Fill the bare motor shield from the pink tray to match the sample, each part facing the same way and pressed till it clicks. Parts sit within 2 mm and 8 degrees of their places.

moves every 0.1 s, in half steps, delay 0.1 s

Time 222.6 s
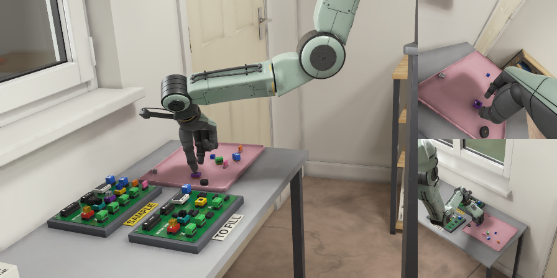C519 R481634585501600503536497593013t520533649i521579650m507552590r487548580e558561548

R490522505500502498500
R492526504
R496526502t500502500i500498500
R500520500t500506500i500495500
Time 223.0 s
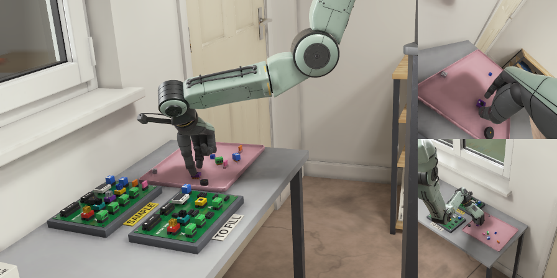C519 R480639586502600503537496593013t520533649i521579650m507552590r487548580e554560548

R500512500
Rt499505500i500495500
R500502500t500505500i501495500
Rt500502499i500498499r500500499
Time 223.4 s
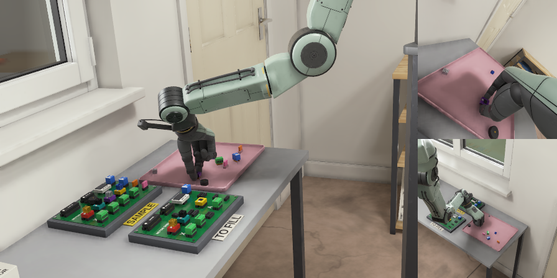C519 R480641586502600503537496593005t519539649i521574651m507552590r487548580e553559548

Rt501505498i501494498m501500498r500500498
R500500498t501510497i501490497m501500496r500500496
R500492496500498500500t502516495i503485495
R501482490500492500500t502517495i503484495m500500496r500500496
